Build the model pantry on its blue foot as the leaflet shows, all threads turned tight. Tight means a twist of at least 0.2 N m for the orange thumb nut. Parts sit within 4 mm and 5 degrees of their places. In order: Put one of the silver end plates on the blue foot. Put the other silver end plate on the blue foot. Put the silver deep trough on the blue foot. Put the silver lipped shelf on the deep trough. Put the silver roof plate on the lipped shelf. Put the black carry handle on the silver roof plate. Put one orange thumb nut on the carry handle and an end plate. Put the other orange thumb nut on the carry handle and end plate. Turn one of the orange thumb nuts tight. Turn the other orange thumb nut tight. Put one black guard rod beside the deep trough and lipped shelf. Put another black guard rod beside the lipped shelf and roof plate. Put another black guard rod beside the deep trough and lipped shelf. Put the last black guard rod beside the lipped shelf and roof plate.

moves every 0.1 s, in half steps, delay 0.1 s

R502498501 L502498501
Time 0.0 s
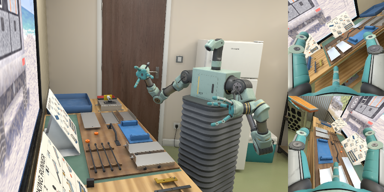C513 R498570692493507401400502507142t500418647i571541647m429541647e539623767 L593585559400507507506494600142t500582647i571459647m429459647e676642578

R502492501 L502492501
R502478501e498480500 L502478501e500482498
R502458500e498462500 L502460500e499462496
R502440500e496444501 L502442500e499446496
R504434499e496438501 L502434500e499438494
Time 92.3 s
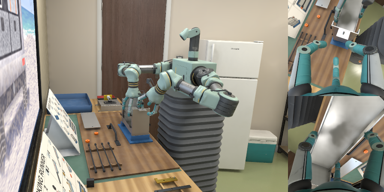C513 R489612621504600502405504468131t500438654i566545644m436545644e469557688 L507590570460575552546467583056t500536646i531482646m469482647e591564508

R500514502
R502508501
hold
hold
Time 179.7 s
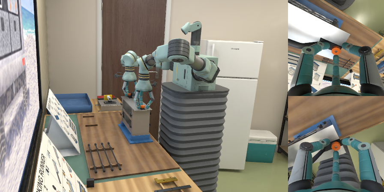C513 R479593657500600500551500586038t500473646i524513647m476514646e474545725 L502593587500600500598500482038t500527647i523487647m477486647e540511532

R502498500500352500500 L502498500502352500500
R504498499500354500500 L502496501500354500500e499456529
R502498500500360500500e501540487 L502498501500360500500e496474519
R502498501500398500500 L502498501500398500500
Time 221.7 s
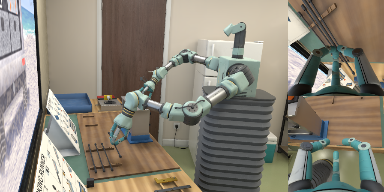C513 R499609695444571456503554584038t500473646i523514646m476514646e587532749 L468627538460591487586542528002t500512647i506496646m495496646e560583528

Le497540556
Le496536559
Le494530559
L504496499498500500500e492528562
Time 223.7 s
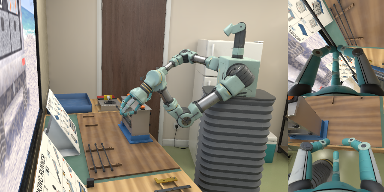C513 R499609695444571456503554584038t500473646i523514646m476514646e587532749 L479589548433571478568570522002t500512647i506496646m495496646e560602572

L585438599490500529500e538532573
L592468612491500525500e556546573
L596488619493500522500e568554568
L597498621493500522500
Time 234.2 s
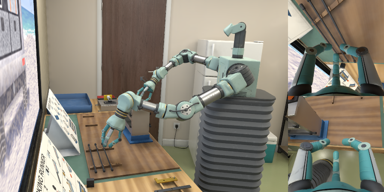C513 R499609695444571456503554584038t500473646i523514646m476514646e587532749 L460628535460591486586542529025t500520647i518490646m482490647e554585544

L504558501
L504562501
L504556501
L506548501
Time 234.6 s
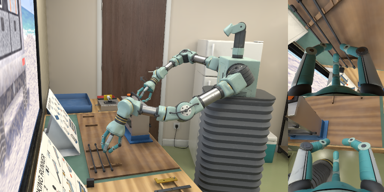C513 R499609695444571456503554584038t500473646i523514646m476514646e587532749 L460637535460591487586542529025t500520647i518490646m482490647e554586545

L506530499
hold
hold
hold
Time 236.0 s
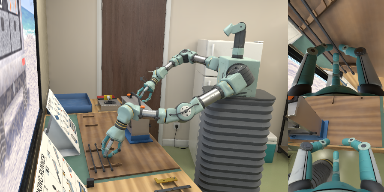C513 R499609695444571456503554584038t500473646i523514646m476514646e587532749 L460643535460591486586542529018t500516647i515491647m485491647e555588546

Lt500495500i496502500
Lt500495500i496502500m505503500
Lt500499500i496503500m505503500
Li495503500m505503500
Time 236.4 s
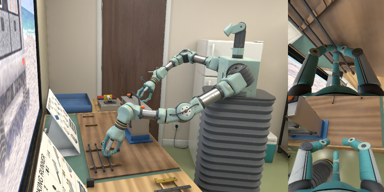C513 R499609695444571456503554584038t500473646i523514646m476514646e587532749 L460642535460591486586542529010t500512647i511493647m488493647e555587546

Li495504499m506504499
Lt500500499i494504499m507505498
Lt500498499i498502499m503503498
Lt500493497i494504496m506505495
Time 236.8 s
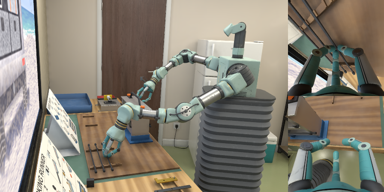C513 R499609695444571456503554584038t500473646i523514646m476514646e587532749 L460642535460591486586542529006t500514647i508495647m493495648e555587546

Lt500489496i490507493m510507493
Lt500488494i488508491m513509491
hold
hold
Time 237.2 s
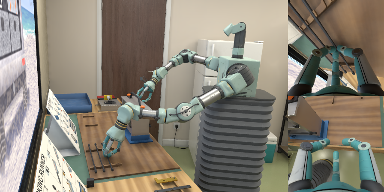C513 R499609695444571456503554584038t500473646i523514646m476514646e587532749 L460643535460591486586542529003t500512647i506495646m494495646e555588546

L504482501i489508493m512508492
L504464501
L504442499
L504426499
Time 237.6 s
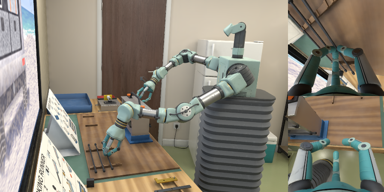C513 R499609695444571456503554584038t500473646i523514646m476514646e587532749 L460640535460591486586542528002t500512647i506495646m494495646e555587546

L504424499
L504432501
L504454501
L504474501
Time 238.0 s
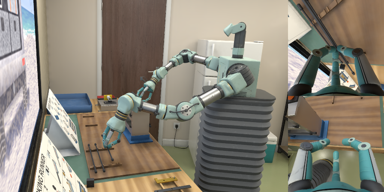C513 R499609695444571456503554584038t500473646i523514646m476514646e587532749 L460629535460591487586542529002t500512647i506495646m494495646e554586544

hold
hold
hold
L516468508499502506500
L531438517497502513500e525532484
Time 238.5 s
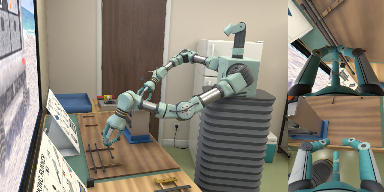C513 R499609695444571456503554584038t500473646i523514646m476514646e587532749 L460627535460591486586542529002t500512647i506495646m494495646e554585544

L546406528493500522500e536548479
L557386534492500527500
L562376537490500529500
L563370538491500531500
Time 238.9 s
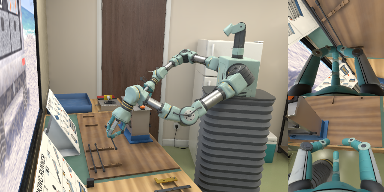C513 R499609695444571456503554584038t500473646i523514646m476514646e587532749 L465616538451586484582551527002t500512647i506495646m494495646e559592541

L563370538491500531500
L563370540491500531500
L566372544489500531500
L570380551491500531500
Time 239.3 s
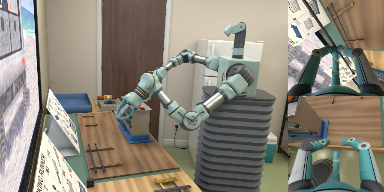C513 R499609695444571456503554584038t500473646i523514646m476514646e587532749 L474595544437575480572566524002t500512647i506495646m494495646e562597543

L578402568490498529500
L584426585492498527500
L590456602491498525500
L594476611491500525500e527548594
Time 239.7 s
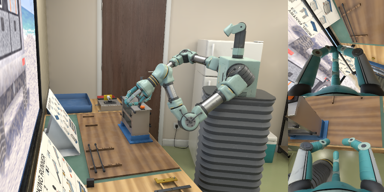C513 R499609695444571456503554584038t500473646i523514646m476514646e587532749 L485578554426563477560578520002t500512647i506495646m494495646e562601553

L595490615493500522500e537550594
L596496617495500522500e547550602
L593498615494500520500e554548615
L594500617494500520500e562546615
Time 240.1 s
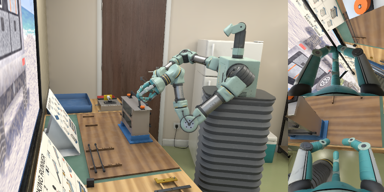C513 R499609695444571456503554584038t500473646i523514646m476514646e587532749 L499575572418552474549586516002t500512647i506495646m494495646e567609569

L593500615494500520500e569542609
L593500615494500520500e574538595
L586506617494500520500
L574514620494498518500
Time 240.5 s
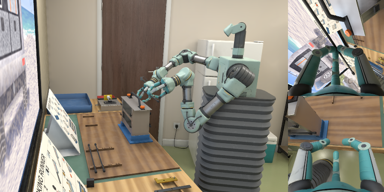C513 R499610695444571456503554584038t500473646i523514646m476514646e587532749 L514576591413541473539591513002t500512647i506495646m494495646e578617587

L545532621495498515500
L515550622496500511500
L485566619e510504506
L469574610e497498505
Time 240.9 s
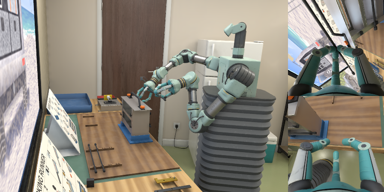C513 R499609695444571456503554584038t500473646i523514646m476514646e586532749 L522579610410533471531594511002t500512647i506495646m494495646e587620594

L461580587e491496496
L461582561
L465578533
L473568515
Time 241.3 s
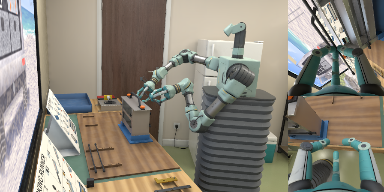C513 R499610695444571456503554584038t500473646i523514646m476514646e586532749 L517592626410531471530595510002t500512647i506495646m494495646e587620594

L484546502
hold
L500508498
hold
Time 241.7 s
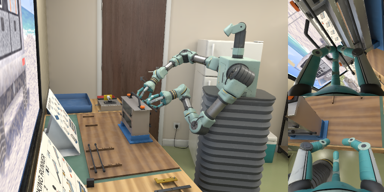C513 R499609695444571456503554584038t500473646i523514646m476514646e586532749 L513601628410531471530595510002t500512647i506495646m494495646e587621590

hold
L501498498
L488498495
L468502487500502502500
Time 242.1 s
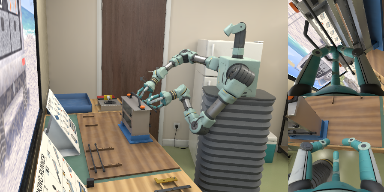C513 R499609695444571456503554584038t500473646i523514646m476514646e586532749 L513602628410532471530595510002t500512647i506495646m494495646e587622590

L457502485499504502500e462484470
L461502485
L475500490
L486500493
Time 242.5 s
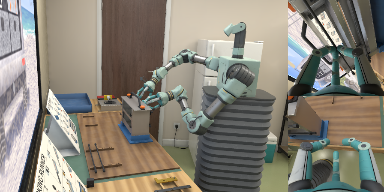C513 R499609695444571456503554584038t500473646i523514646m476514646e586532749 L507602627409531473529595509002t500512647i506495646m494495646e583620587

L490500494
L493504496
L495506495
L497508495
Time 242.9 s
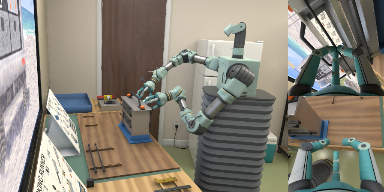C513 R499609695444571456503554584038t500473646i523514646m476514646e587532749 L505603626409530473529595509002t500512647i506495646m494495646e582619585

L497510495
L497512495
L497512497
L497512497
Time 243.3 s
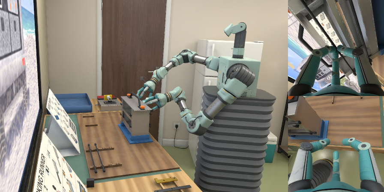C513 R499609695444571456503554584038t500473646i523514646m476514646e586532749 L505604626409530473529595509002t500512647i506495646m494495646e582620584

L499510496
hold
L499502494
hold
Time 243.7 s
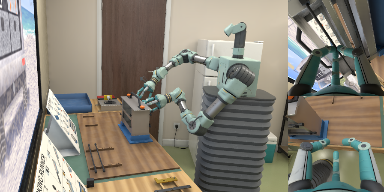C513 R499609695444571456503554584038t500473646i523514646m476514646e586532749 L505606626409531473529595509002t500512647i506495646m494495646e582620584

hold
Lt500495498i495504497m506504497
Lt500501500i499500500m501500500
Lt500502500i501499500m499499500
Lt500502500i502499500m498499500
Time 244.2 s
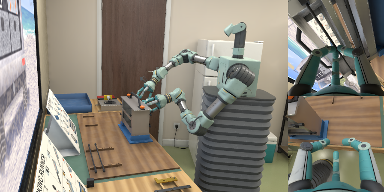C513 R499609695444571456503554584038t500473646i523514646m476514646e586532749 L505606626409531473529595509004t500513647i506495646m494495647e582620584

Lt500503499i503498499m497498499
Lt500507500i508496500m491496500
Li509496500m491496500
Lt500504500
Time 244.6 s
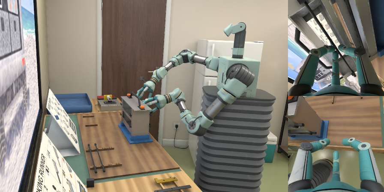C513 R499609695444571456503554584038t500473646i523514646m476514646e586532749 L504606626409531473529595509009t500516646i508493646m492493646e582620584

Li505498501m495498501
hold
R503482495 L511494502m499500500
R503454495e513498509 L528488506i501500500
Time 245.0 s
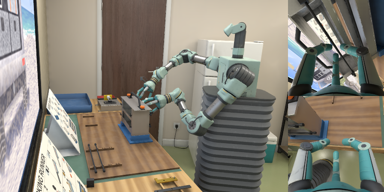C513 R499609695444571456503554584038t500473646i523514646m476514646e587532749 L504606626409530473529595509025t500521646i517489647m483490647e582620584

R503418495 L550478511
R505388497 L574464515500500502500e531512534
R505378497 L576444509499498506500e527508535
R505388497 L562416493497498513500e508498527
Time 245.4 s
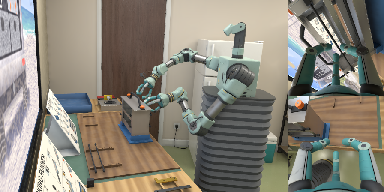C513 R499600695444571456503554584038t500473646i523514646m476514646e589529751 L510604627409530473529595509025t500521646i518489647m483490647e585622587

R503416495 L541394476494496518500e488488517
R501450496 L526382463492496518500e472480511
L519380458493496520500e461474509
L517380459494496520500e457470510
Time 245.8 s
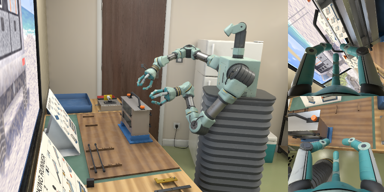C513 R500585695444571456503554584038t500473646i523514646m476514646e592523751 L518589626407523471522597507025t500521646i518489647m483490647e586621590

L518388463494496520500e457470508
L517402467496498517500
L514426474497498513500
hold
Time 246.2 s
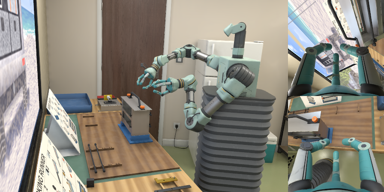C513 R499584695444571456503554584038t500473646i523514646m476514646e593522751 L521571620406512469512599504025t500521646i518489647m483490647e579616592

hold
hold
L501496498
hold
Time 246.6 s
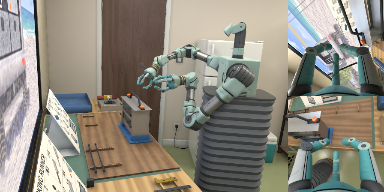C513 R499584695444571456503554584038t500473646i523514646m476514646e593522752 L521566618405509469508600503025t500521646i518489647m483490647e578615592

hold
hold
L501498496
R503496495
hold
L501498496
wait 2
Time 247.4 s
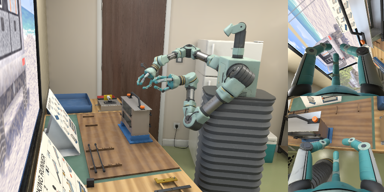C513 R499584695444571456503554584038t500473646i523514646m476514646e593522751 L521566618405509469508600503025t500521646i518489647m483490647e577615592

hold
L499496496498500500500
L497496497499500502500
L494496493499500504500
L490494492499502506500
L487492491498502507500e490498476
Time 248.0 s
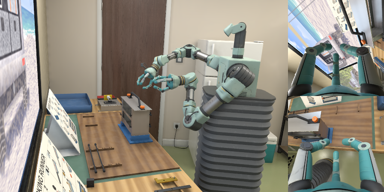C513 R499584695444571456503554584038t500473646i523514646m476514646e593522751 L521566618405508469507600503025t500521646i518489647m483490647e577615591

L483490490496504509500e489500472
L478490487496504511500e490500467
L474486486495506514500e488500460
L471484482494506516500e484498452
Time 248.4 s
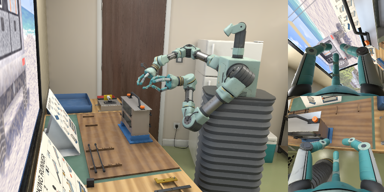C513 R499584695444571456503554584038t500473646i523514646m476514646e593522751 L518565617405504470504600501025t500521646i518489647m483490647e575615587

L469480481492506518500e483496446
L468476479491508521500e484494440
L466472477489508523500e482492434
L466466477486510526500e483488430
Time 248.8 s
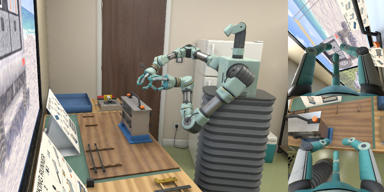C513 R499584695444571456503554584038t500473646i523514646m476514646e593522751 L513563614404495473495600498025t500521646i518489647m483490647e573614579

L465464475484512527500e484486424
L465458475480512529500e485484419
L468456477476514530500e486482415
L470452478473514531500e487478413
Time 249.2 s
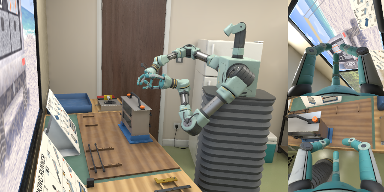C513 R499584695444571456503554584038t500473646i523514646m476514646e593522751 L506556611405478480479597490025t500521646i518489647m483490647e571613568

L474450477469516532500e488474408
L476448479463516534500e491470403
L481448480459518534500e495466401
L486450485455518535500e499462400
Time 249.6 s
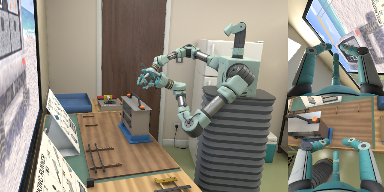C513 R499584695444571456503554584038t500473646i523514646m476514646e593522752 L502549608408461491464591479025t500521646i518489647m483490647e569609554

L493456487451518534500e502456397
L498462490446518533500e506452396
L502470491440518533500e510448397
L504478493436518532500e515444398
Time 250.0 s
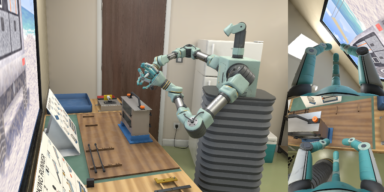C513 R499584694444571456503554584038t500473646i523514646m476514646e593522752 L500541607419443514443572460025t500521646i518489647m483490647e569603538

L506490492431518529500e519440399
L508502490428518525500e523436400
L511516485425516522500e528434403
L511528479422516519500e533430406
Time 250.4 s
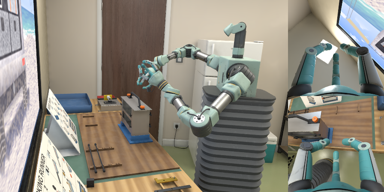C513 R499584694444571456503554584038t500473646i523514646m476514646e593522752 L500539607431441542429544445025t500521646i518489647m483490647e572594522

L511542471419514515500e538428411
L511554458418512509500e544426416
L510566446415510506500
L510574432416508502500
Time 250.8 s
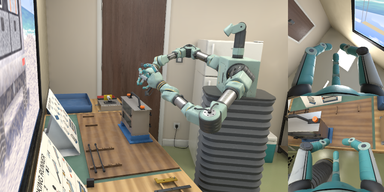C513 R499584694444571456503554584038t500473646i523514646m476514646e593522752 L502545604440460569422511439025t500521646i518489647m483490647e578582507

L511580417415506498500
L513582400416504493500e557424437
L518580385417502489500e562422440
L522578367418498485500e564426448
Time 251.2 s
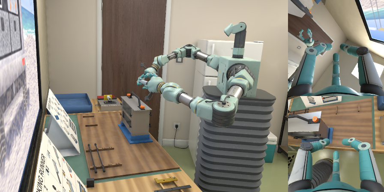C513 R499584694444571456503554584038t500473646i523514646m476514646e593522752 L503559592443496582420483443025t500521646i518489647m483490647e587570495

L527572354421494480500e563422454
L534566342424492475500e564426460
L542556334429488472500e566428466
L551546327433486471500
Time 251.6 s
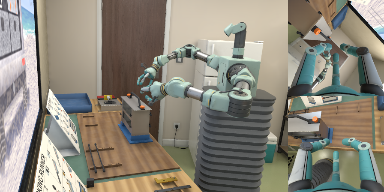C513 R499584694444571456503554584038t500473646i523514646m476514646e593522752 L507572570443536574418467453025t500521646i518489647m483490647e598557486

L559534325437484468500
L567522326441482467500
L575512332447480465500
L582502336451476467500
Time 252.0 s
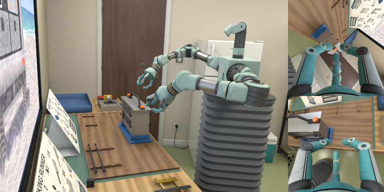C513 R499584694444571456503554584038t500473646i523514646m476514646e593522752 L515580541446568551416465458025t500521646i518489647m483490647e610545481

L589492347457476467500
L593484356461474466500
L596478370465474467500e557456499
L597474382470474468500e549466501
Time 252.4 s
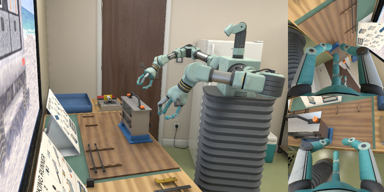C513 R499584694444571456503554584038t500473646i523514646m476514646e593522752 L528581515455586525416469455025t500521646i518489647m483490647e622536480

L596470395473474472500e548466503
L593468408477474473500e544470504
L588468419480474476500e540470505
L583468433484476477500e536474506
